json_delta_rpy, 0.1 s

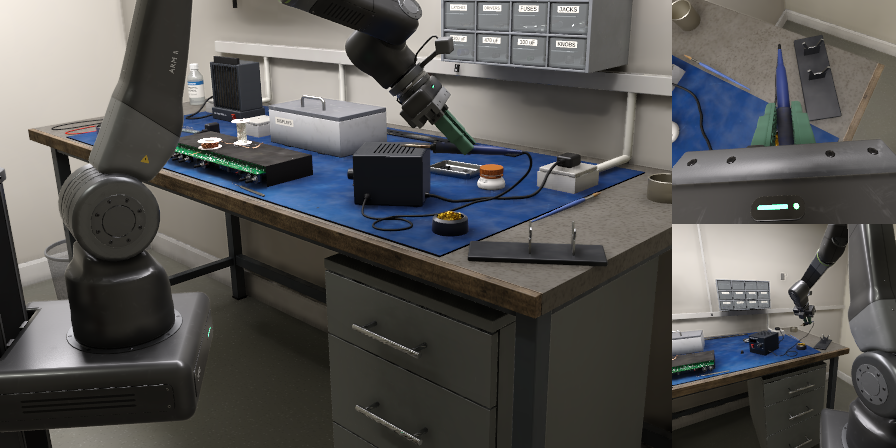R 605 209 163, 65 -18 -74, -33 -94 -6, 17. Camera 343 -1045 462, 3 95 -32, 100 -5 -4

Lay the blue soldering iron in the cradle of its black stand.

{"arm": {"position": {"x": 16.9, "y": -14.1, "z": -5.6}, "rotation": {"roll": 0.4, "pitch": -0.6, "yaw": 0.2}, "grip": 0.00}}
